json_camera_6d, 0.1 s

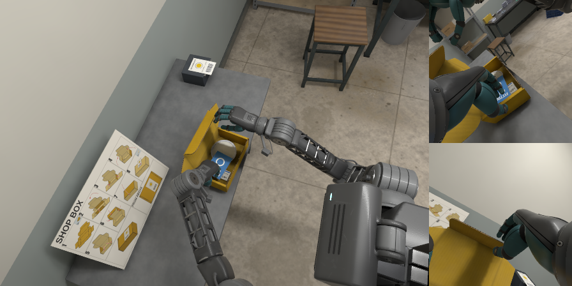R 22 -69 1074, -68 9 73, -62 -60 -51, 24, tips 15 28 124, 21 67 125, 4 66 125, -13 68 122. L -9 138 1146, 8 44 90, -50 79 -35, 25, tips 15 -27 124, 22 -67 125, 4 -67 125, -13 -68 121. Base. Camera 1973, -8 -44 -89
{"right": {"position": [0.022, -0.069, 1.074], "rotation": [-0.391, 0.795, -0.464, -0.616, -0.601, -0.509], "gripper": 0.024, "thumb": [0.015, 0.028, 0.124], "index": [0.021, 0.067, 0.125], "middle": [0.004, 0.066, 0.125], "ring": [-0.013, 0.068, 0.122]}, "left": {"position": [-0.009, 0.138, 1.146], "rotation": [0.862, 0.422, -0.281, -0.502, 0.793, -0.346], "gripper": 0.025, "thumb": [0.015, -0.027, 0.124], "index": [0.022, -0.067, 0.125], "middle": [0.004, -0.067, 0.125], "ring": [-0.013, -0.068, 0.121]}, "base": [0.000, 0.000, 0.000]}

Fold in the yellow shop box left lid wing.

{"right": {"position": [0.036, -0.081, 1.079], "rotation": [-0.371, 0.758, -0.537, -0.650, -0.625, -0.433], "gripper": 0.025, "thumb": [0.015, 0.027, 0.124], "index": [0.021, 0.066, 0.125], "middle": [0.004, 0.067, 0.125], "ring": [-0.013, 0.068, 0.122]}, "left": {"position": [-0.016, 0.136, 1.121], "rotation": [0.913, 0.303, -0.272, -0.388, 0.853, -0.351], "gripper": 0.026, "thumb": [0.015, -0.026, 0.124], "index": [0.021, -0.068, 0.125], "middle": [0.004, -0.068, 0.125], "ring": [-0.013, -0.069, 0.121]}, "base": [0.000, 0.000, 0.000]}
